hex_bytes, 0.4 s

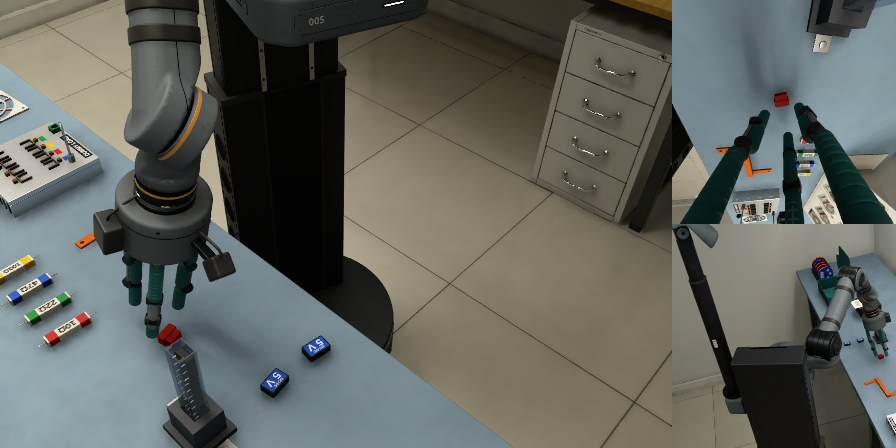R -225 652 551, -23 97 4, 7 6 -100, 46. Base. Camera 705, 0 68 73, 100 0 0

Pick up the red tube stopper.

7E781D85484692588AA44800800800
